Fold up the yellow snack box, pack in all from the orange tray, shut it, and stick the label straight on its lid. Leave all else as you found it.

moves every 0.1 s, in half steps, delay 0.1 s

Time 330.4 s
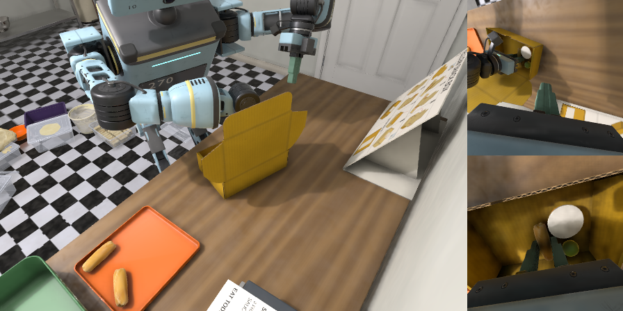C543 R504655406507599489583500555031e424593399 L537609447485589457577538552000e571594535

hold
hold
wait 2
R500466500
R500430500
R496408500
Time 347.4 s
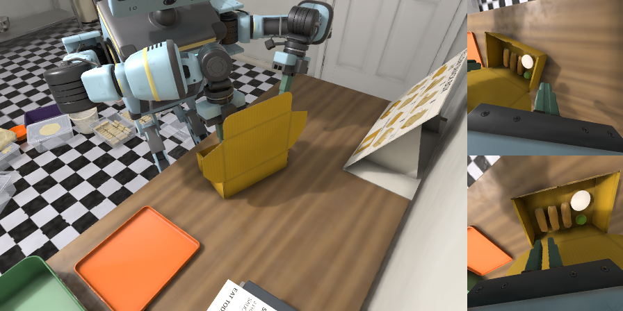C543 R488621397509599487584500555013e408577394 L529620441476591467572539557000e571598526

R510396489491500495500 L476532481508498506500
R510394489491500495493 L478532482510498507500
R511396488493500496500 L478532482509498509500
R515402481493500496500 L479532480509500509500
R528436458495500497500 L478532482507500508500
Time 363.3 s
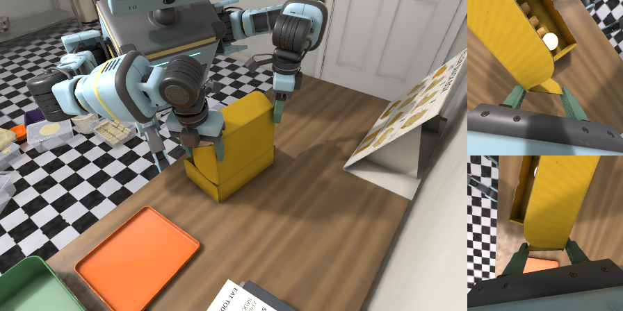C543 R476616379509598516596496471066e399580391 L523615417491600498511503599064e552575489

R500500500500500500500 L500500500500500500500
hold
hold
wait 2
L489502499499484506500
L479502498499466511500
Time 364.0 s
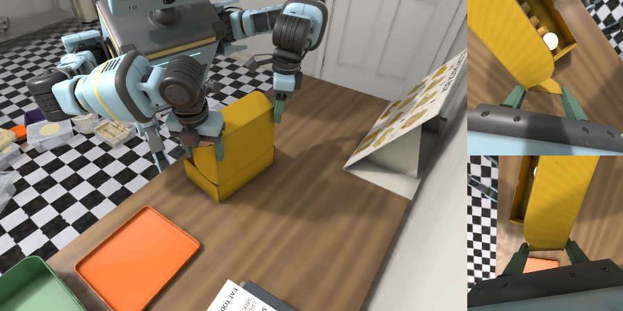C543 R476616379508598515596496471066e399580391 L523615417491600498510503600063e553575490

L475504496498460512500
L475504496496462512500
L475504492495464513500
L472504488494466515500
R504500505503498499497 L472504485494474515500
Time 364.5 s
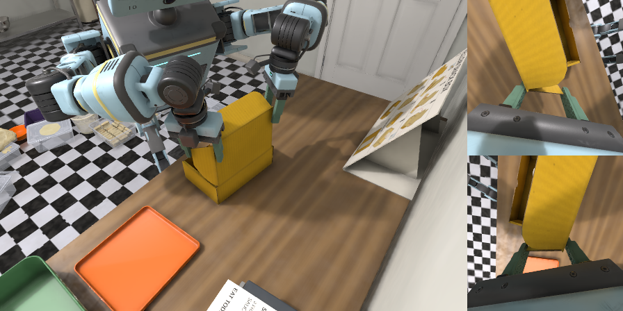C543 R476616378508599515595496470067e399580391 L518616417482598491473504596065e555576492

L470504480494484512496e500502500
R505500507501496498500 L468504474494498511509
L467504472495510509500
L476504481496512507500
L485504490495510504505
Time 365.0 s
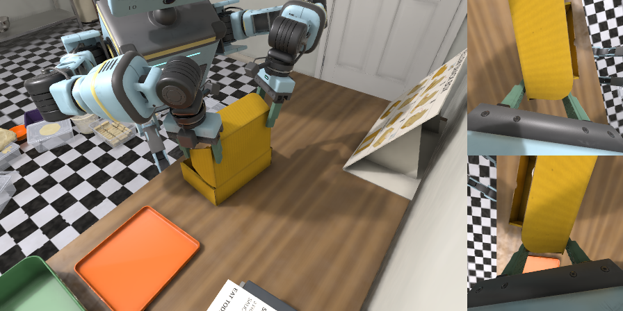C543 R475616378508599514595496469068e398579391 L512616412475596487463503593068e553577489

hold
hold
R511500510
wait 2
R506500505503496499500 L491502495497498501504
R503500504500498500500 L494500495500488500490
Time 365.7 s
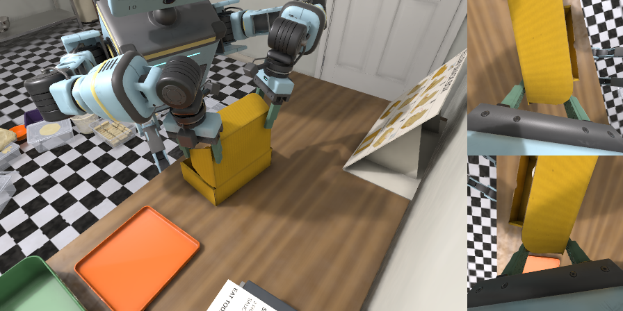C543 R475616378508599514595497469067e398579391 L512616412475596486462503593067e553577489

R501500503 L494500495500484500500
L490500497497484501490
L490500497497482501500
R502500501500500500500 L493500496499484502500
L493500496499486502500
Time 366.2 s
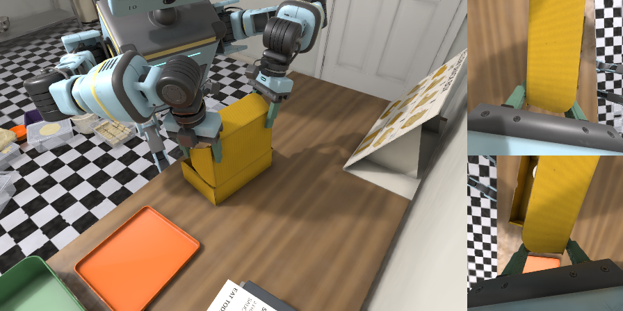C543 R475616378508599514595497468068e398579391 L511616410479596481442503581059e553575490

L493500496500486500500
L494500499500492500500
R502500501 L496500500497500501496
hold
hold
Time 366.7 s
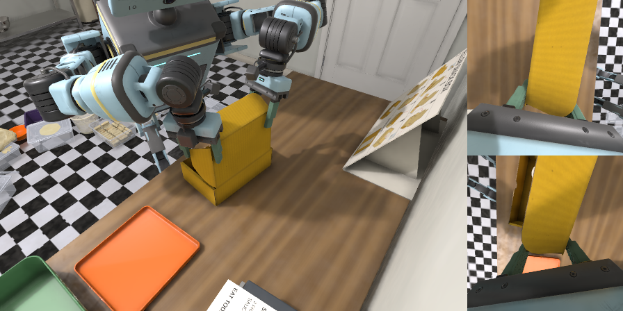C543 R475616378508599514595496468067e398579391 L510616410480596479436504576057e553575490

hold
hold
R502500501500498500513 L498500499500504500523
hold
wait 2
R489500490508510497493 L516500513499504502496e512498520
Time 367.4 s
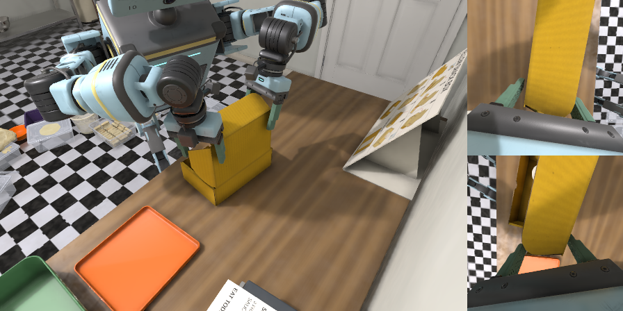C543 R475616378508599514595496469080e398579391 L510616410480596479437504577080e553575490

R472498472517528493500 L543498538497512505500e532508546
R464496461523538491491 L562496550498516508493e542516562
R468496461522536493500 L566498550499516506500
R484498467516526495483 L557498530500512504479
R501500476508512497500 L545500501501506503500
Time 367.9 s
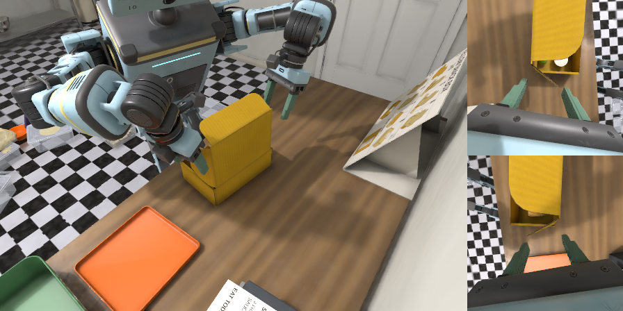C543 R468615369520594527582499443051e391583389 L524615420473594480446502584055e562578503

R510500485 L528500485
L512500490
hold
hold
L500500500
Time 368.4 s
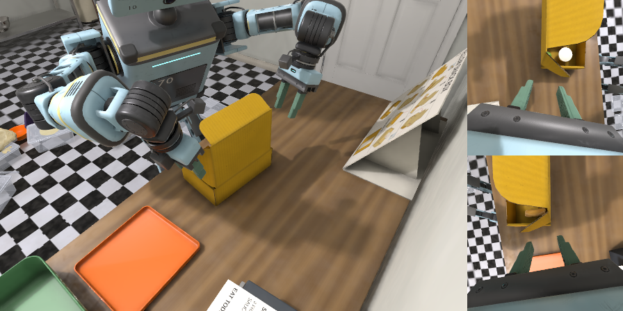C543 R470615367521594527581499442048e393583389 L528615419472594481447501585048e561579502

R502500501 L498500499
R511500508 L486500488
R523500516 L473500479
R524502524 L466502478
R519500528 L466502482
R517500529 L469500486
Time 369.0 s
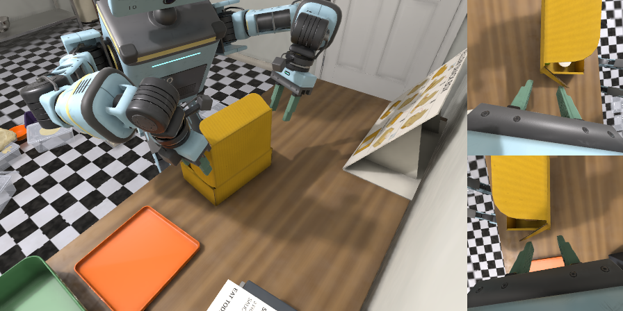C543 R474615371521594527581499442048e396583389 L522615415472594481447501585048e559578497

R514500525 L472500488
R516500522 L478500486
R516500517 L479500484
R511500510 L488500489
hold
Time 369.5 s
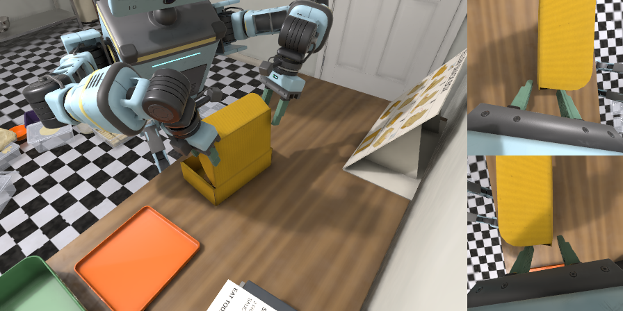C543 R478615377520594527581499442048e397583390 L516615411472594481447501585048e556578493

hold
hold
hold
R495504506496502495500 L494504508496500498500e505494512
R488510514492502494500 L485510515492500494500e509492518
R479516523489500490500 L477516522488502489500e511494522
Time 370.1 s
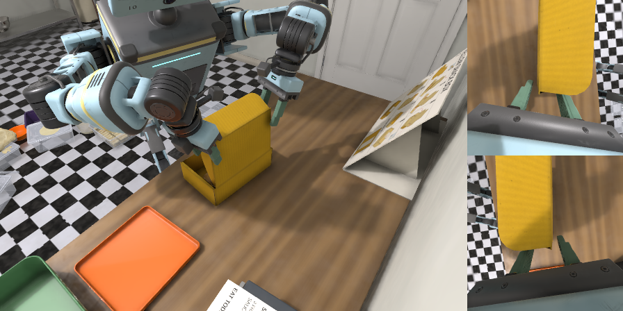C543 R478616378522594526581497442048e395583389 L515616411473594480447503585048e556578493

R475524526487500486500 L474522525487504486500
R475530526485500485500 L475528526485504485500
R478532525487500486500 L476534524485504485500
R480534521487500486500 L480538521485504485500
R482538518485500485500e448512500 L482540518485504485500
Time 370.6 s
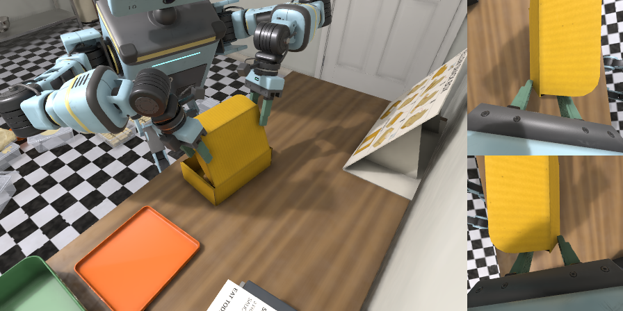C543 R471622384533593514580480443048e379587387 L509622418484593468451521585049e559577499

R485540515486500488500 L484540514485504485500
R489534512488500489500 L487536511489504487500e501498503
R495522506 L493522505495504493500e500498500
R499508502499498497500 L497508501499502497500
L501502498
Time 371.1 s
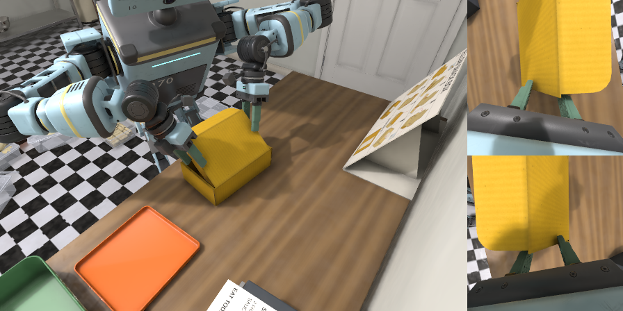C543 R468631388543590503577465446048e368591388 L505631421494590457458537583048e560577501

hold
R501500498500498500500 L501502498500502500500
R500500496500478500500 L505502498497520496500
R495496488501462503508 L510502498494538490500
R474478480503480508500 L511502497493544487500
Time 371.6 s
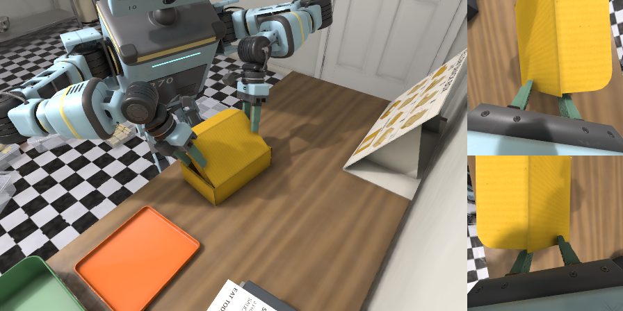C543 R468631388543590506580465452048e368591388 L505631421493590457464538585048e561578502

R453454478503508515521 L509502496495546488500e509508514
R450430496507534526500 L508502497495546488500e507506513
R463424524508548536515 L508502497493546487500
R494442546507542539500 L509502496492546489500
R525468560507530539500 L510500494494546490500
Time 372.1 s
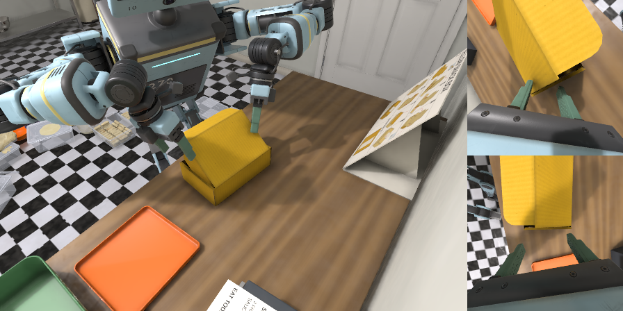C543 R458618387526596508579483441085e369583389 L508631420484588456508546589048e563582505

R551492567507518535500e604454512 L508500493495546488500
R563506569506508528500 L508500493495542488500
R567514571504504527500 L505502496497526494500
R562522566503504524500 L501502498
R542536545502502514500
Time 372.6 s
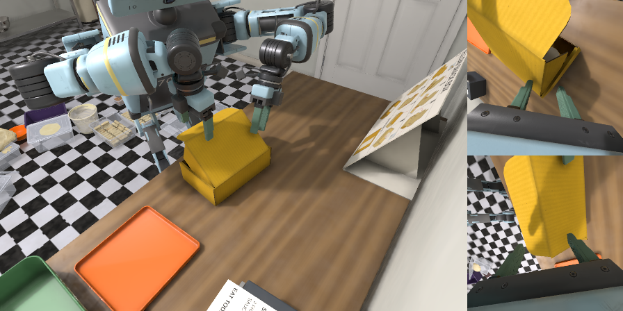C543 R471615405496599511570510429085e397572393 L510631418476588459544547577048e564585506

R518548521 L503500504500500500476
R503534506 L515494519
L522494536503504499460
L495510545511516501470e505500516
L462526539519526503500e495504484
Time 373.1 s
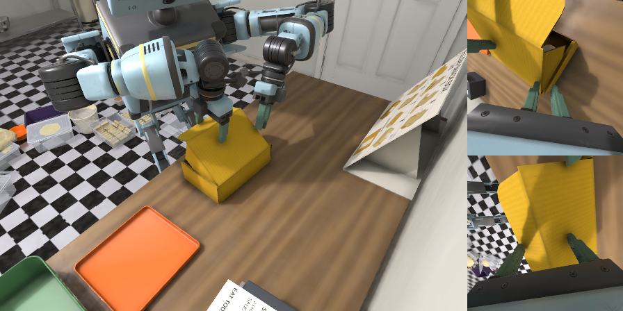C543 R477623411490599511568515428085e406575394 L513631423476588460545547576015e566585510

L465522520515520501500e493502478
hold
L499500502
hold
hold
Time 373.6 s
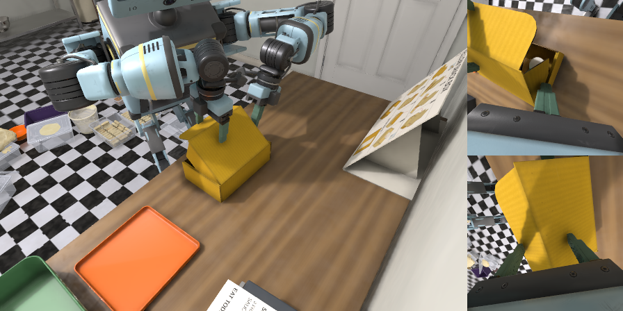C543 R477623411490599511568515428085e406576394 L507634428470591472554540574000e565585508

R495502502496490498497 L486516513500490500500
R491504504495482497500e489492499 L478530525500482500500
R493502505497488496500 L484528519500486500500
R498504504497496496500 L495522506
R505514496491500491500 L500514500
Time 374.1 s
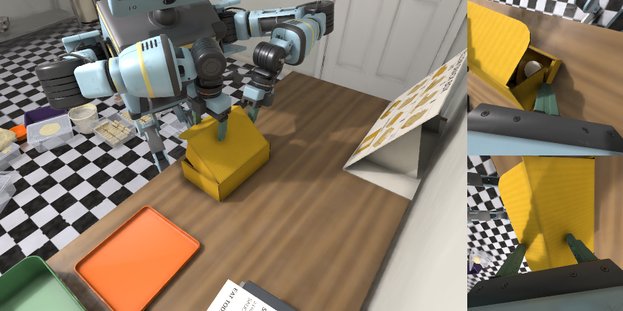C543 R475623412491599508574512434082e404574394 L504639431473591469548540578000e566586509

R509522491484500483492
R513524489480500478500
R514522487480500478491
R514518487483500480500
R513518489486500484500
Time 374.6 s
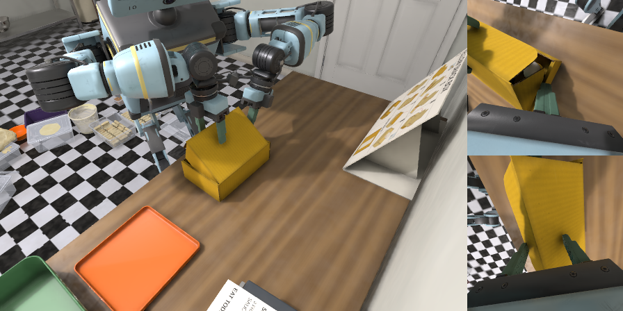C543 R478628410507600493574490434065e400575392 L504640431473591469547541578000e566587509

R506520492489500487500
R501522498490500488500
R497522501
R495520504500500500503
R488518510509500509500
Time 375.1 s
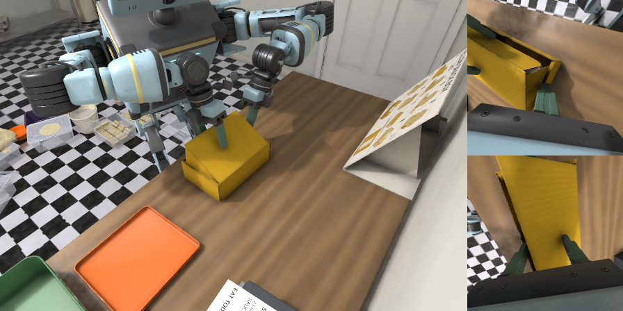C543 R479634409519597484572475435067e396578391 L504640431473591469547541578000e566587509

R483520516516500517500
R478524520512500515500
R477526522e493506496
R481524515e490502497
R490520506502500501503
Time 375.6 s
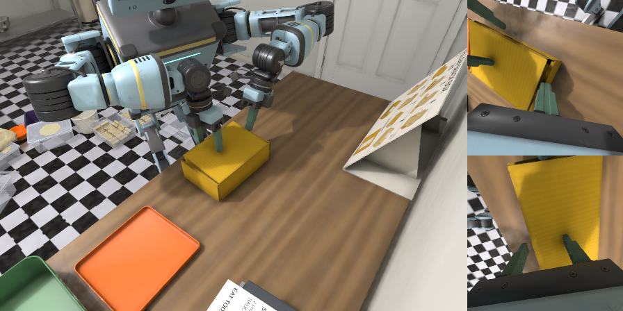C543 R474639413510599491574487434069e397580390 L504640431473591469547541578000e566587509

R496512503
hold
hold
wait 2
R500458500 L504468505
R501414494500498500497 L509428514500502496500
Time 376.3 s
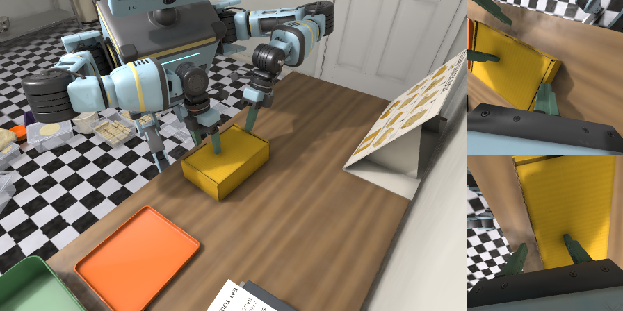C543 R473641414510599491574487434072e396580390 L504640431473591469547541578000e566587509

R505408469495498493500 L516416533493504487500
R505428439490498488496 L524428553488504480500
R508456412485498481500e456490497 L530436563485506476500e508466572
R511478397482496477497e452504493 L532438564485506476500e505470577
R507488391481496476500e453516491 L531438566487506477500e505488573
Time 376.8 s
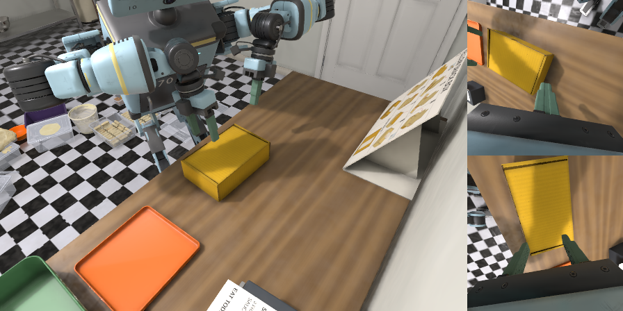C543 R474622402519597485573476436065e389573391 L509621442484591462555540573000e567578522

R507490391481496476497e455522492 L528442562489506478500e506504562
R509490392481496476500e459526492 L519464537493504487500
R509490392481496476497e465526493 L505488512497502496500
R510490390482496475500e469524495 L500500500
R507488391482496475497
